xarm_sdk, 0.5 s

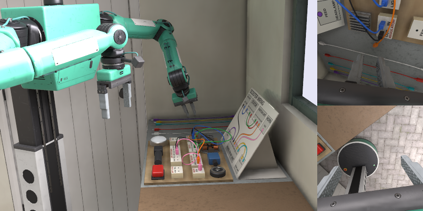R 456 -243 376, 0 0 -100, 1 -100 0, 110. L 410 455 151, 12 43 -90, -93 -28 -26, 24. Base. Camera 1026 -1109 671, -43 86 -27, 90 44 -5
right.set_servo_cartesian([455.8, -243.3, 375.9, 180.0, 0.2, 0.5])
right.set_gripper_position(850)
left.set_servo_cartesian([410.4, 455.4, 150.5, -164.0, 21.1, -67.3])
left.set_gripper_position(184)
base.move(0.0, 0.0, 0.0)

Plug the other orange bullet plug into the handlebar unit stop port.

right.set_servo_cartesian([456.4, -243.3, 375.5, 180.0, 0.3, 0.5])
left.set_servo_cartesian([398.7, 501.9, 57.9, -179.2, 26.7, -89.8])
